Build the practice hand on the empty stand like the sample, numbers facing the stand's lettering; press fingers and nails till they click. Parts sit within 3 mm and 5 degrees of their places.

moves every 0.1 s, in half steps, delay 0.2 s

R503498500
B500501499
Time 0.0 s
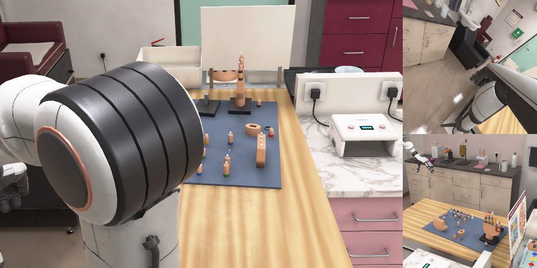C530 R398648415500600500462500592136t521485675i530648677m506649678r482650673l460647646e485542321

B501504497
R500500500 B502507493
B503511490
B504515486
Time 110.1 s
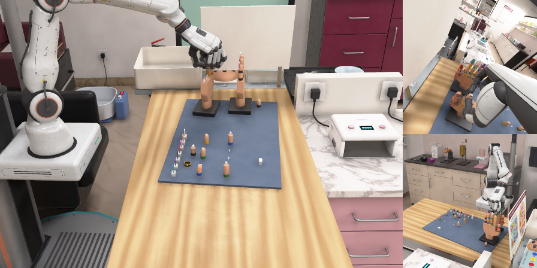C530 R506665657506599512597497477007t525545655i526583657m509564589r485561580l469559572e382575600

R499518499
R499514499
hold
R497502497
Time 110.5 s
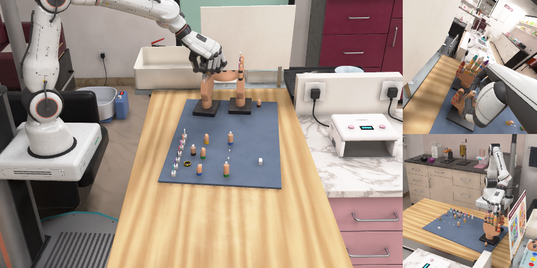C530 R506670657506599512597497477007t525545655i526583657m509564589r485561580l469559572e384576601

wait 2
R499500499t501509496i501492496
R499498499t500499500i500499500
Ri500501500
R497496497t500498500i500502500
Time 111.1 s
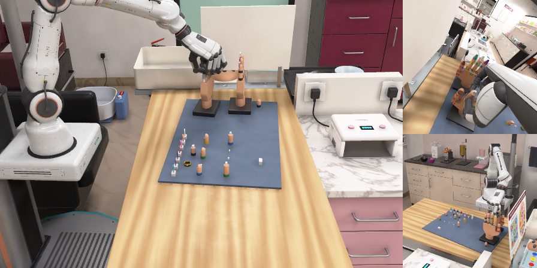C530 R506670657506599513597497477007t525545655i526583657m509564589r485561580l469559572e384576601

R497490497t500498500i500503500
R499480499t500497500i500503500
R499462499t499493500i498510500m500498507r500499502l501498505
R497452497i498510499m500497510r500497509l500498504
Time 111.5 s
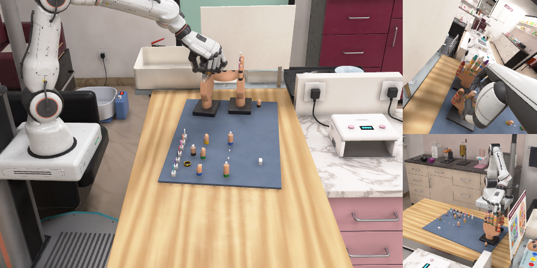C530 R506669657506599512597497476010t525543655i526585657m509564589r485561580l469559572e383576601

R499452493t499497500m500498510r500498506l501497508
R501464486m499500508l501499505
R502480466499500501500m499501506r500500503l500500504
R503494446497500500500l500500502
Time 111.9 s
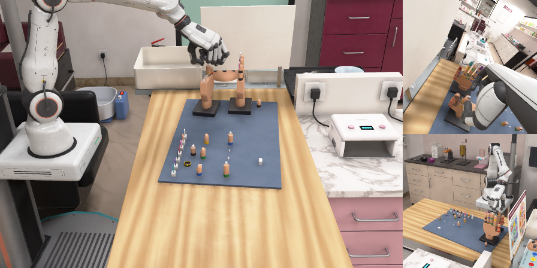C530 R506660656506599512597497477020t524537655i524595656m509561600r486558587l469556579e381575600

R504504424r500500503l501500502
R505510410497500500500r500500503l501500502
R508510401r500500503l501500502
R508512396497500500500
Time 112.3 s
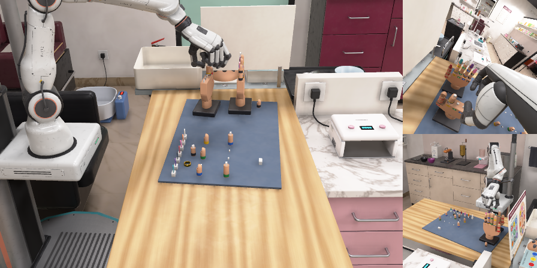C530 R507659643506599511597497477020t524537654i524596656m508562605r486558590l469556582e378574597

R507512394496500498500r500499502l501499501
R507514394496502498500
R507514394496502498500
R507514397494500500500
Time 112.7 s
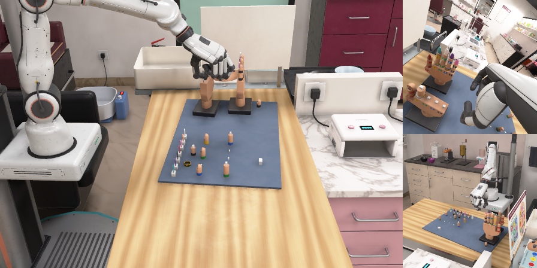C530 R509662621506599509597496477020t524537654i524596656m508562605r486557593l470555585e375573592

R507516397494500500500
R508518396496502498500
R507518397495502497500
R507518397
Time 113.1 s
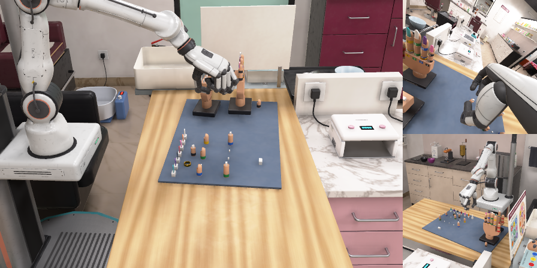C530 R511666598507600507597495477020t524537654i524596656m508562605r486557594l470555585e374573590

R507518397494500500500
R507518397494500500500
R508520398
R508522398496502498500
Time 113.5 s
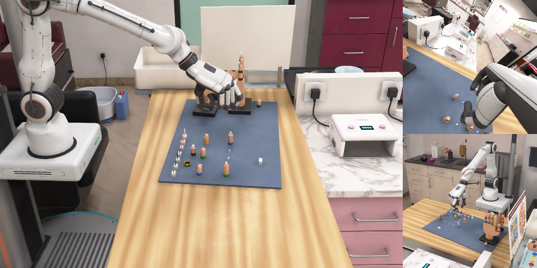C530 R513670575507600503597494477020t524537654i524596656m508562605r486557594l470555585e377573587

R508524398493502498500
R507526400
R506526405496500498500
R505528412496500498500
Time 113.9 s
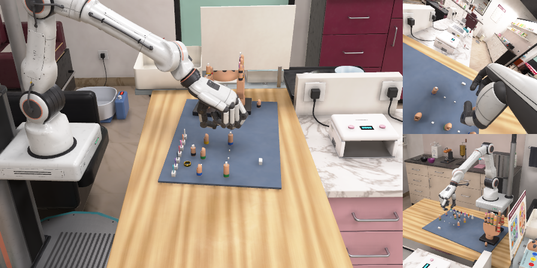C530 R515676552507600501597493476020t524537654i524596656m508562605r486557594l470555585e383575583

R504530429496500498500
R501528448
R500522470
R499514487496502498500
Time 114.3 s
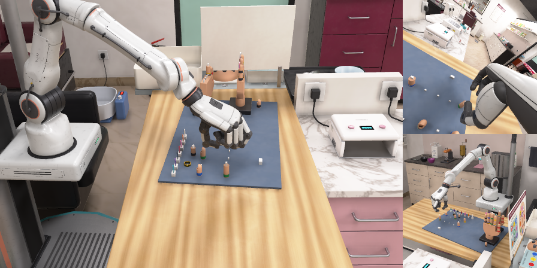C530 R516682534508600499597492477020t524537654i524596656m508562605r486557594l470555585e391578577

R500508497
R499502501
hold
hold
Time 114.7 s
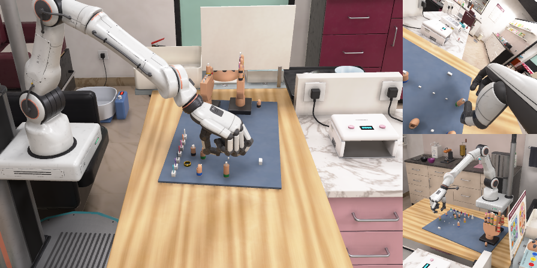C530 R516685531508600497597492476020t524537654i524596656m508562605r486557594l470555585e393579575

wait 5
R497498503
hold
hold
hold
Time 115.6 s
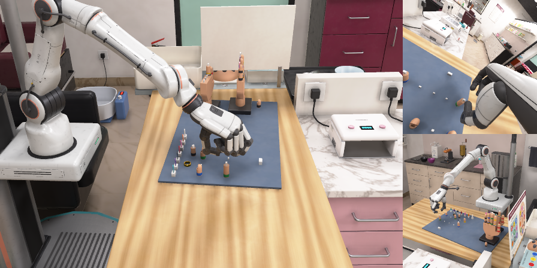C530 R516685532508600497597491476020t524537654i524596656m508562605r486557594l470555585e393579575

R497500500t501505500i500495500
R497502500i501490500
R500502500i500495500
R500502500t500502500i500495500
R499502501i500497500
Rt500502500
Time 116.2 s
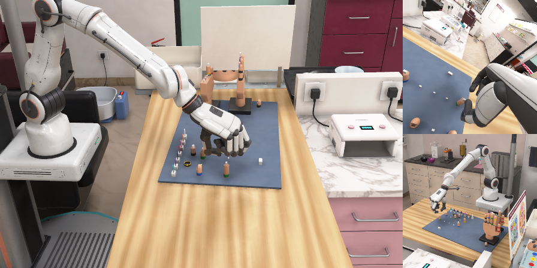C530 R516686532508600497597491476012t524542655i525589656m508561605r486557594l470555585e393579575

R497500500t500504500
R497502500t500501499
Rt500505498i501493497m500500498r500501498l500501498
R497502500t500500499i500499500m500500501r500501500l500501500
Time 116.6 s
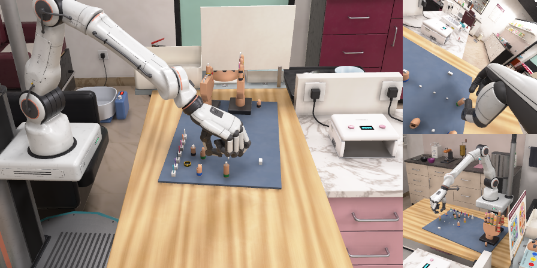C530 R516687532508600497597491476008t524544655i525587657m509561605r486557594l470555585e393579575

R497502500t501506499i501494498m500501499r500500498l500500498
R499504501t500500501i500502501m500501502r500499501l500499501
R499512501
R497520500i499503501r500500502
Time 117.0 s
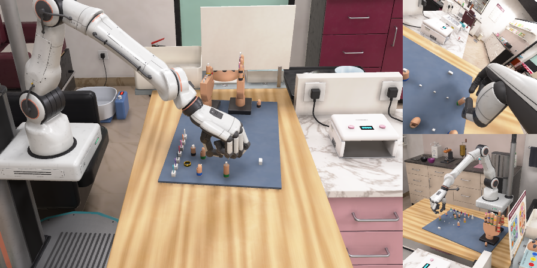C530 R516688531508600497597491476003t525548653i526584656m509561604r486558593l470556584e393579575

R499522499
R500518500
R499514501
R497508500
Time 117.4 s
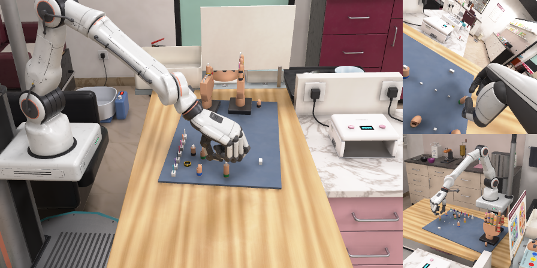C530 R516691531508600497597492476005t525547654i525586656m509562605r486557594l469555585e395580574

R497502500
hold
R499498501i501500500
hold
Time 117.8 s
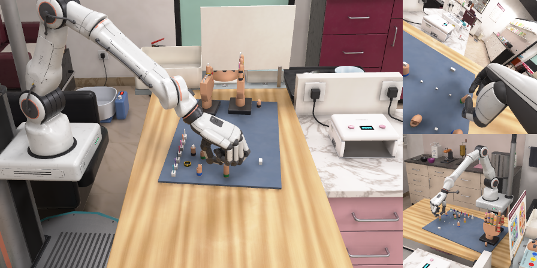C530 R516694531508600497597492476005t525547654i525586656m509562605r486557594l469555585e396580574

Rt500503500i501498500
Rt500505500i500495500
hold
Rt500503500i500495500
